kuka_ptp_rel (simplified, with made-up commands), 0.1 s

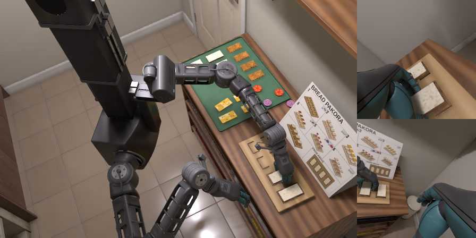R joints 91 68 -59 128 -102 96 -124, 452 -252 1134, 0 0 -100, 100 0 0, 96, tips 15 -12 123, 21 106 124, 4 106 125, -13 107 122. L joints 80 20 -95 69 88 -42 -7, 642 -13 835, 1 0 -100, -57 82 -1, 47, tips 15 -15 125, 24 -76 126, 6 -76 125, -10 -41 64. Torso joints 281. Base. Camera 541 -691 2404, -23 49 -84, 97 21 -14

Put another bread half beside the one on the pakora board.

L: PTP_REL {A1 0.29, A2 0.18, A3 0.09, A4 0.41, A5 -0.06, A6 -0.26, A7 0.31}
L: GRIP(61.4)
L: SET_thumb({thumb_x 0.0, thumb_y 4.2, thumb_z 0.5})
L: SET_index({index_x 0.0, index_y -5.0, index_z 0.0})
L: SET_middle({middle_x 0.0, middle_y -4.9, middle_z 0.0})
L: SET_ring({ring_x 0.0, ring_y 0.5, ring_z 1.0})
